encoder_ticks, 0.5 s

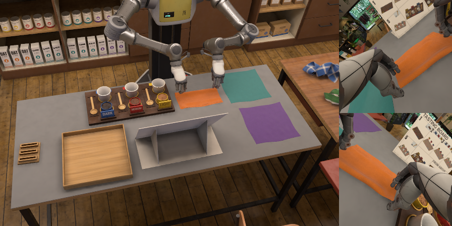R joints 84 53 -97 115 43 -64 96, 671 -119 873, 1 0 -100, 100 3 1, 42, tips 11 4 134, 25 62 135, 7 62 136, -10 43 71. L joints 56 39 -57 111 34 -85 67, 674 87 874, 1 0 -100, -99 11 -1, 47, tips 11 -4 134, 26 -67 137, 7 -69 137, -11 -43 72. Torso joints 647. Base. Camera 2008 -614 2231, -64 21 -74, 27 96 3
3005,2651,947,3357,2532,1323,3136,42,11,4,134,25,62,135,7,62,136,-10,43,71,2684,2493,1400,3314,2436,1079,2815,47,11,-4,134,26,-67,137,7,-69,137,-11,-43,72,647,0,0,2048

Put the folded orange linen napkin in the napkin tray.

2974,2629,936,3312,2484,1348,3145,42,11,3,134,25,62,136,7,62,135,-11,43,71,2670,2480,1374,3268,2393,1127,2818,42,11,-3,134,25,-62,135,7,-62,135,-11,-44,72,647,0,0,2048
